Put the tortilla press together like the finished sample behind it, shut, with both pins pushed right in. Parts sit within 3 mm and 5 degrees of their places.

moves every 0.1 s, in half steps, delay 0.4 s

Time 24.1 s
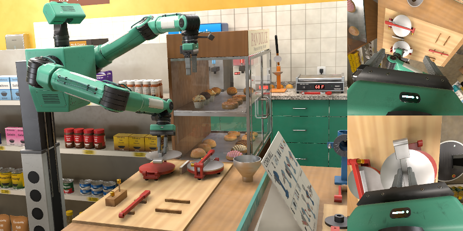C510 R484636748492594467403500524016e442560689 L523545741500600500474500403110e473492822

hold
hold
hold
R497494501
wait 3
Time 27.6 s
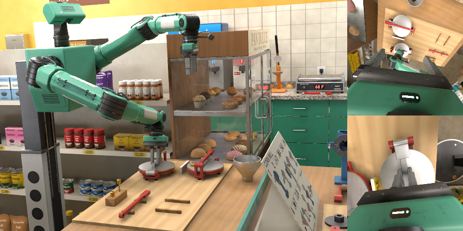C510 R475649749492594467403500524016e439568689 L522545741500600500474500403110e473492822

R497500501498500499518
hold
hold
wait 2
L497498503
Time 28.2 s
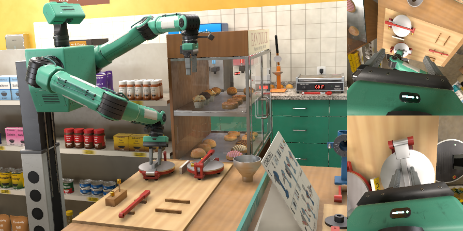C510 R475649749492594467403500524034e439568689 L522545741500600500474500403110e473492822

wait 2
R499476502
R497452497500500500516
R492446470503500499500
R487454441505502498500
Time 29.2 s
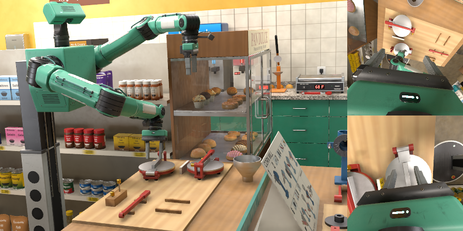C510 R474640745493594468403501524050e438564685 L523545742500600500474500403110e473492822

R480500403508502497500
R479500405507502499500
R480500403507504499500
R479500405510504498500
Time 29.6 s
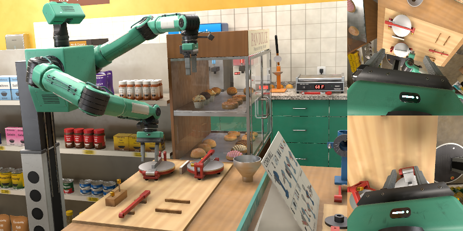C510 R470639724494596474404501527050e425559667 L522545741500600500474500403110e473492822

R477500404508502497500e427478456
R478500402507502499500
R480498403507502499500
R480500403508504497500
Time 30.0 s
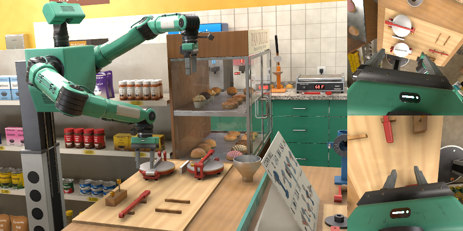C510 R466639702495598481404500529050e408556652 L522545741500600500474500403110e473492822

R479500405508504497500
R480498403508502497500
R479498405508502497500
R479500405508502497500
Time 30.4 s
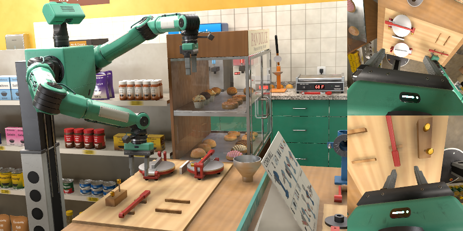C510 R462640682496599486405500530050e391551643 L522545741500600500474500403110e473492822

R481500406506504496500e470490493
R480500408505504498500e474488495
R482510422505502498500
R488522444505502498500
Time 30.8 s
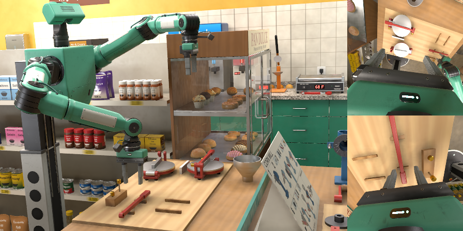C510 R458640657498600494405500533050e377549639 L522545741500600500474500403110e473492822

R492524470
R497520492
R499510502
R498502504
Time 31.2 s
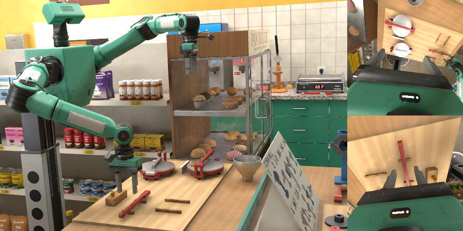C510 R454643638500600500406500535050e370547638 L522545741500600500474500403110e473492822

hold
hold
hold
hold
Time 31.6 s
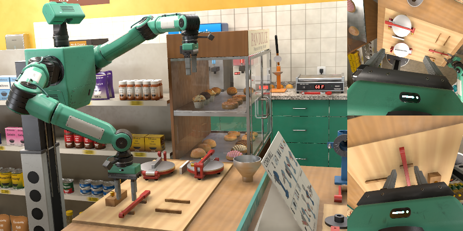C510 R454646635500600500406500535050e370549638 L522545741500600500474500403110e473492822

hold
R498498504
hold
R500498504
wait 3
R504506520500500500494
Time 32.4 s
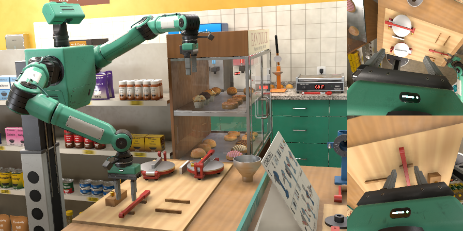C510 R454647636500600500406500535050e370549638 L522545741500600500474500403110e473492822

R510516535
R513522543498498499500
R514522541498498499488
R513522539
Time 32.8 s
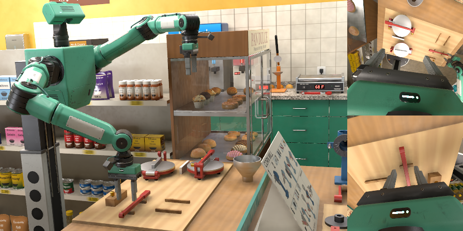C510 R454647636500600500406500535049e370549638 L522545741500600500474500403110e473492822

R510522531
R505522522
R504520515
R502512510
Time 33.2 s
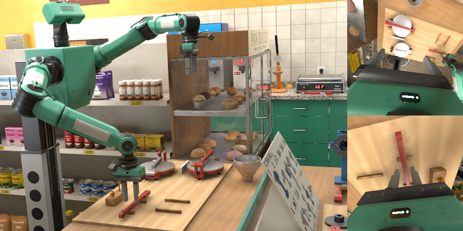C510 R457652645500600500406500534032e374552639 L522545741500600500474500403110e473492822

hold
hold
R497496503500500500468
hold
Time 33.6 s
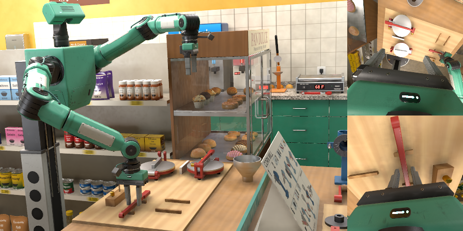C510 R459658649500600500406500534032e378555640 L522545741500600500474500403110e473492822

R499496502
hold
hold
hold
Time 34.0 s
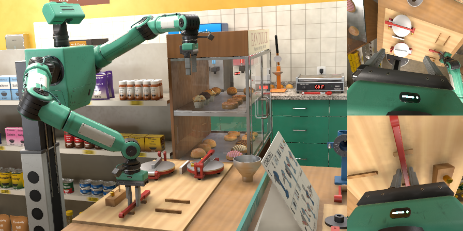C510 R459658649500600500406500534014e378555640 L522545741500600500474500403110e473492822

hold
hold
R499496502
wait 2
R499470502
R500446509500496500500
R504442535500474500500e502476496
R509450563500454500500
R515464579500442500500
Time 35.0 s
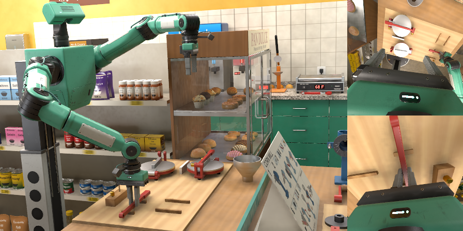C510 R459658649500600500406500534014e379555640 L522545741500600500474500403110e473492822

R514480585502436501500
R513486587502434501500
R513484587500434500500
R514484585500436500500e543502513
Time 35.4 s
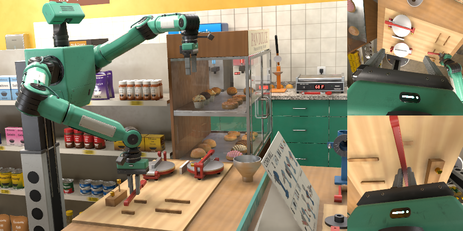C510 R460647656500600499401500516014e378551640 L522545741500600500474500403110e473492822

R515484588503436499500e550500516
R514484585502436501500e551502518
R513484587502436501500e554504522
R513484587502436501500e554500522
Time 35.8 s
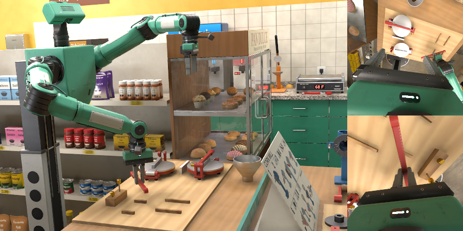C510 R464644674500600499406500466014e384551641 L523545741500600500474500403110e473492822

R513484587500436500500
R514484585500436500500
R514484585502434501500
R513486587502434501500
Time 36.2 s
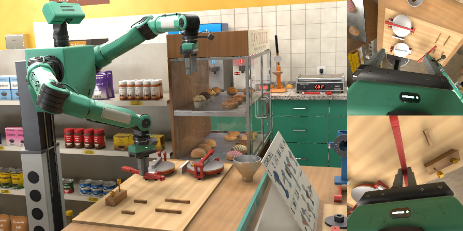C510 R467641693500600500435500424014e395551645 L522545741500600500474500403110e473492822

R513484587500436500500e566496543
R514484585500436500500
R513484587500436500500
R512486586500436500500
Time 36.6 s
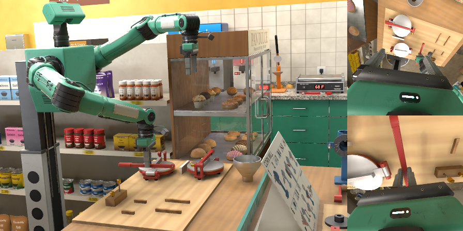C510 R470639712500600501480501402014e407552651 L522545741500600500474500403110e473492822

R512484585500436500500
R512484585499436502500
R514484585500436500500
R513484587500434500500e556488565
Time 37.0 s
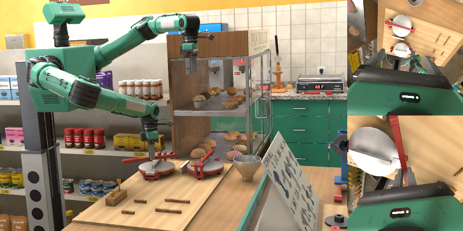C510 R474636731500600501531501405014e420551660 L522545741500600500474500403110e473492822

R512486585498436499500
R512492580498442499500
R512500567500450500500
R504512539500470500500
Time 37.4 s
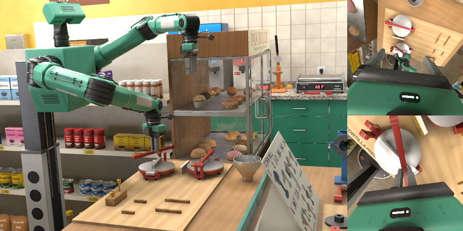C510 R477634750500600501573501432014e433551672 L522545741500600500474500403110e473492822

R498518514500488500500
R497514503
R498506499
hold
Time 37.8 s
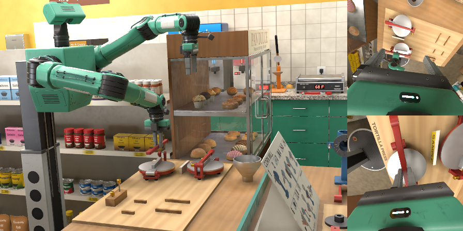C510 R480633767500600500596500471014e443549686 L522545742500600500474500403110e473492822

hold
hold
hold
hold
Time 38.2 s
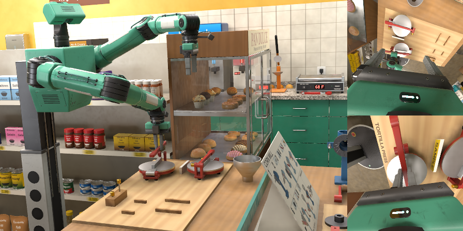C510 R480636768500600501597501476014e443552688 L522545741500600500474500403110e473492822

hold
hold
R497498501
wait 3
R495506491497500501500
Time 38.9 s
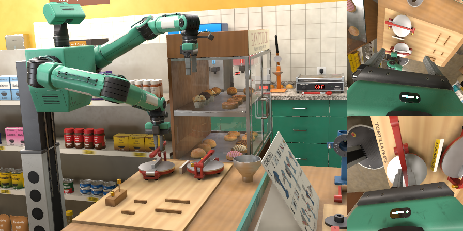C510 R480636768500600501597501476014e443552688 L522545741500600500474500403110e473492822

R490516482
R491514485498500499500
R495508491
R497502497
hold
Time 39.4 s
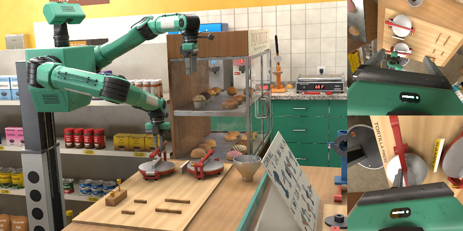C510 R480638767499600500597501476014e443552688 L522545742500600500474500403110e473492822

hold
R497498501
hold
hold
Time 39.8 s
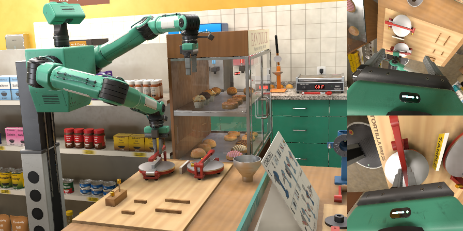C510 R479641765500600500597500476014e442553686 L522545741500600500474500403110e473492822

hold
R499500497
R498502495
R496506489
R493508486
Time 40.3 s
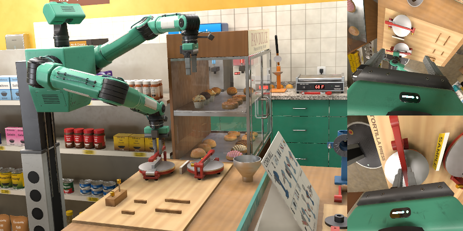C510 R479641765500600500597500476014e442553686 L522545741500600500474500403110e473492822

R492508483
R492506479
R491504476
R492504474
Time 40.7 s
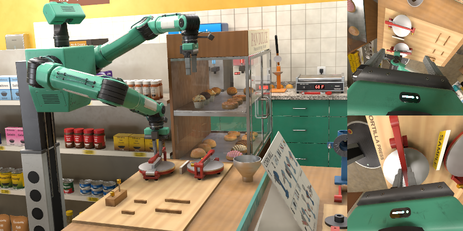C510 R479642763500600500597500476014e441554685 L522545742500600500474500403110e473492822

R494506480
R494506489
R497502497
R497500501
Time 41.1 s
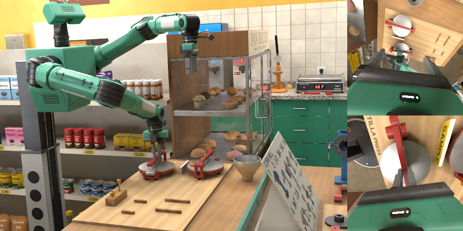C510 R477645758500600500597500476014e439555681 L522545741500600500474500403110e473492822

hold
R497500501
hold
hold
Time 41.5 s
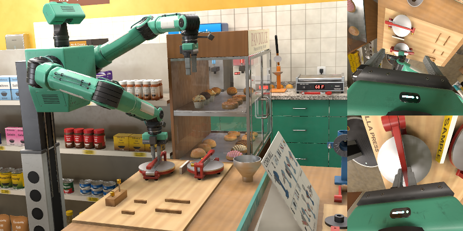C510 R477646755500600500597500476014e437555679 L522545741500600500474500403110e473492822

hold
R497502501500500500520
hold
hold
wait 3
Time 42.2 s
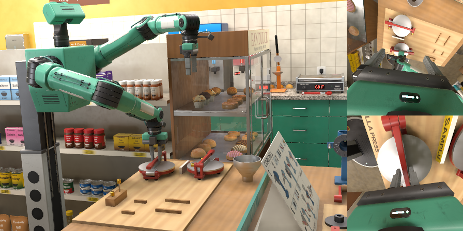C510 R477646755500600501597500476033e437555679 L522545742500600500474500403110e473492822

R499476502
R497452497500500500530
R487446475510498498500
R475452449520496496500
R466470425525496494500e413482406
R462488415529496493500
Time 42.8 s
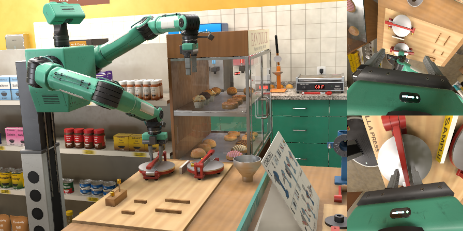C510 R477645755500600500597500476034e437555679 L522545741500600500474500403110e473492822

R461496410531496494500
R461496412531496494500
R461494412531496494500
R462494415531496494500
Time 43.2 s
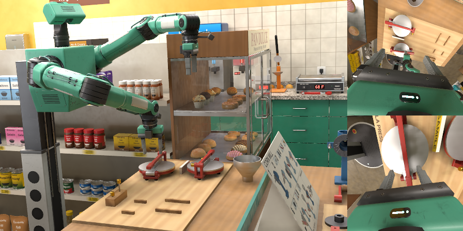C510 R472635745503599513598500478064e424549663 L522545742500600500474500403110e473492822

R461494412531496494500
R461494412531494494500
R460494414531494494500
R461492412530494496500
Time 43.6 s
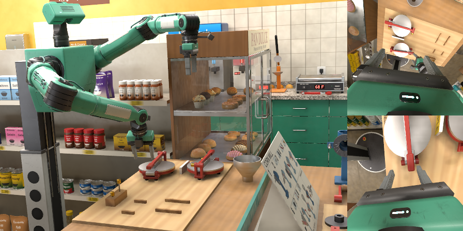C510 R464634724507593536598500481064e396550645 L522545741500600500474500403110e473492822

R459490411530494496500
R460490414533494495500e458500496
R461492412533496495500e472500498
R461492417530496496500
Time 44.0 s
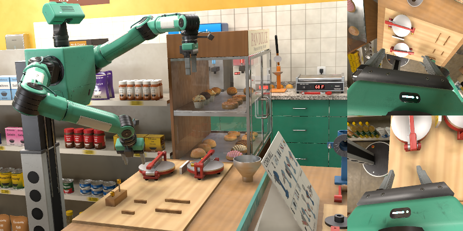C510 R456633704509581558599500485064e372550638 L522545741500600500474500403110e473492822

R466500430528494497500
R472510450523496497500
R483516479512498499500
R494518504
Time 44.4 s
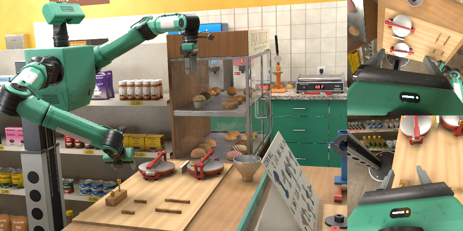C510 R448631686509566574599500488064e361550637 L522545741500600500474500403110e473492822

R498510510500498500500
R497504507
hold
hold
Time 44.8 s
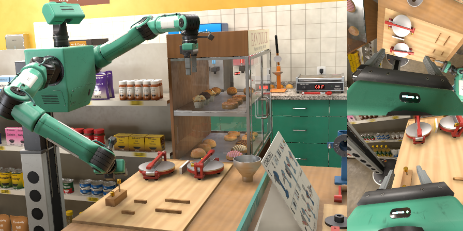C510 R442633671508550586600500490064e360553638 L522545741500600500474500403110e473492822

hold
hold
hold
hold
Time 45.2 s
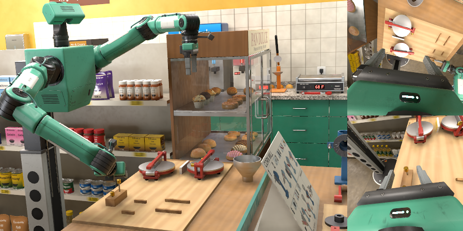C510 R441635672508550586600500491064e361554638 L522545741500600500474500403110e473492822

hold
R500498504
hold
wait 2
R500510515500500500480
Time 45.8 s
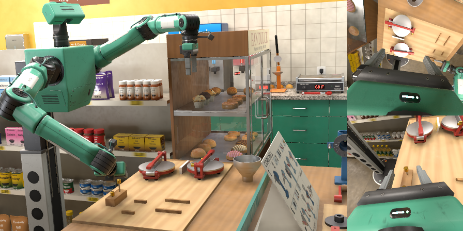C510 R442635672508550586600500491064e361554638 L522545741500600500474500403110e473492822

R501522527500502500468
R503524532
R503518528500500500500
R501512522
R499506517
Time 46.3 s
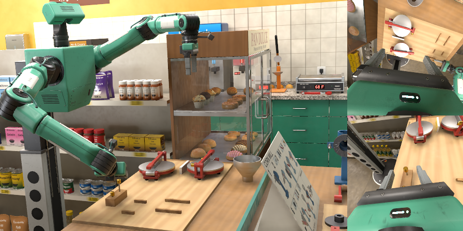C510 R442636674508550586600500491058e362555638 L522545741500600500474500403110e473492822

R500502511
R499500506
hold
hold
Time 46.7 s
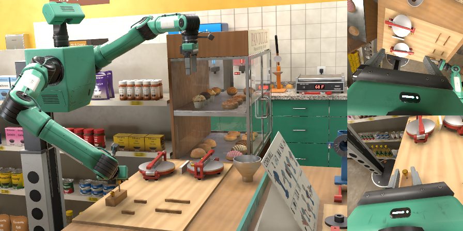C510 R443641679508550586600500491032e363557639 L522545741500600500474500403110e473492822

R498498504500500500468
hold
hold
hold
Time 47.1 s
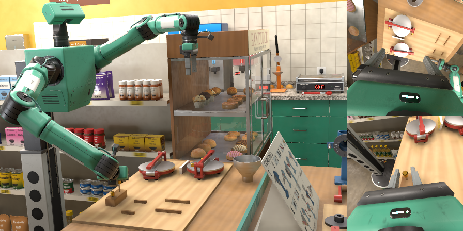C510 R443642681508550586600500491032e364558639 L522545741500600500474500403110e473492822

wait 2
R497478501
R497458501
R499448502
R500446504
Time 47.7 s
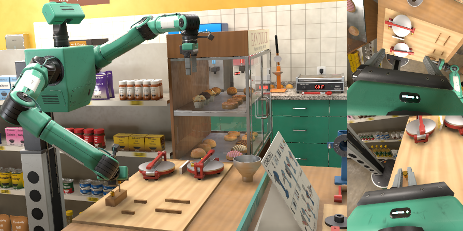C510 R443642681508550586600500491014e364558639 L522545741500600500474500403110e473492822

R507440508496506500500
R519440511488514501500
R530468520479522504500
R540500527473530506500e505484498
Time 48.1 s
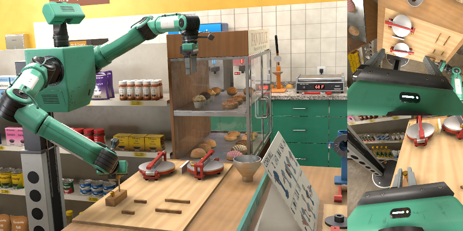C510 R443635680508550586600500491014e361554638 L522545741500600500474500403110e473492822

R547514528471534507500
R549516527470534508500
R545516527473534512500
R545514527472534514500
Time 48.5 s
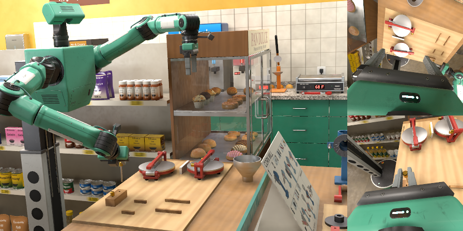C510 R447625683515558580598501481014e356549637 L522545741500600500474500403110e473492822

R543514526473534516500
R542514528475536517500
R540514527474536519500
R541512525476534520500
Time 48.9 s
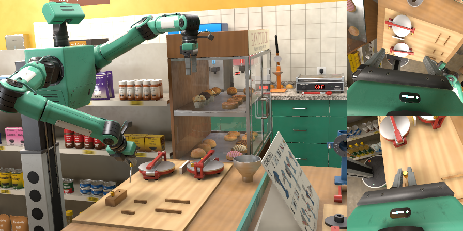C510 R458629689528575560590501456014e360547637 L522545741500600500474500403110e473492822

R539512524478534521500
R539512526479536523500e600496527
R538512528480536526500e606500537
R535510529482534525500e601506543
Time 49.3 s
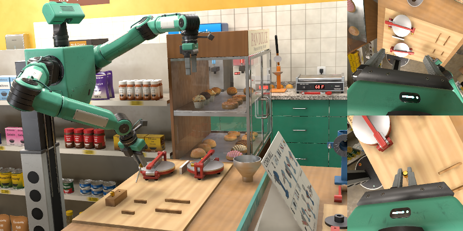C510 R467632694530589535575501434014e374546638 L522545741500600500474500403110e473492822

R534510531486534527500
R534510531487536529500
R534510531489534530500
R534510533490534528500
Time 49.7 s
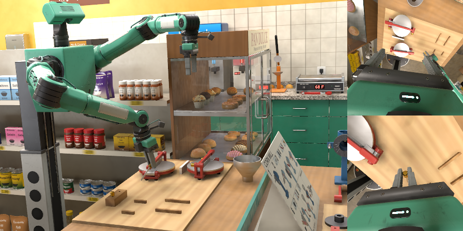C510 R476636700519597513556500417014e395546644 L522545741500600500474500403110e473492822

R532510532491534529500
R531508534493534530500
R532508536496532529500
R534508537498532530500
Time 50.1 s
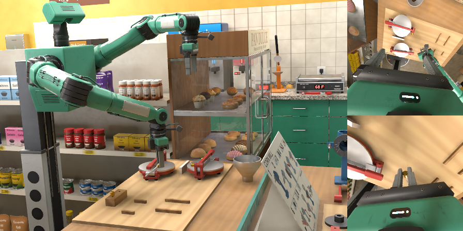C510 R485639706499600501532501405014e415548656 L522545741500600500474500403110e473492822

R534508537502534529500
R532508536503532528500
R522518534502528525500
R510528531502522521500
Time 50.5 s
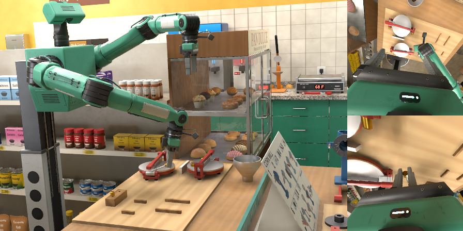C510 R491641712478597498509500400014e431552671 L522545741500600500474500403110e473492822

R498528519502514510500
R491520509501506503500
R490512502
R495504502
